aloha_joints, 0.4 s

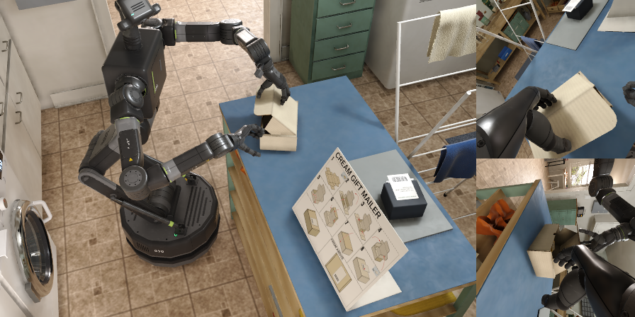R joints 39 67 -36 113 101 -39 -85, 502 -232 108, 74 16 -66, -8 99 15, 69, tips 15 5 124, 21 89 126, 4 89 126, -12 90 121, -27 88 109. L joints 93 6 -71 73 64 -98 62, 538 -36 174, -26 0 -97, -97 0 26, 81, tips 15 1 125, 21 -95 126, 4 -95 125, -12 -96 121, -27 -95 107. Torso joints 276. Base. Camera 623 -1512 1412, -10 67 -73, 99 11 -4
[1.620, 0.100, -1.244, 1.277, 1.113, -1.713, 1.079, 0.85, 0.015, 0.001, 0.125, 0.021, -0.095, 0.126, 0.004, -0.095, 0.125, -0.012, -0.096, 0.121, -0.027, -0.095, 0.107, 0.685, 1.175, -0.636, 1.964, 1.758, -0.681, -1.486, 0.72, 0.015, 0.005, 0.124, 0.021, 0.089, 0.126, 0.004, 0.089, 0.126, -0.012, 0.090, 0.121, -0.027, 0.088, 0.109, 0.276, 0.000, 0.000, 0.000]

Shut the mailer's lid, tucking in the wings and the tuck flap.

[1.621, 0.101, -1.243, 1.279, 1.116, -1.717, 1.080, 0.83, 0.015, 0.001, 0.125, 0.022, -0.094, 0.126, 0.003, -0.093, 0.126, -0.012, -0.096, 0.121, -0.028, -0.096, 0.107, 1.025, 0.888, -0.768, 1.497, 1.963, -1.270, -1.283, 0.72, 0.015, 0.005, 0.124, 0.021, 0.089, 0.126, 0.004, 0.089, 0.126, -0.012, 0.090, 0.121, -0.027, 0.092, 0.108, 0.276, 0.000, 0.000, 0.000]
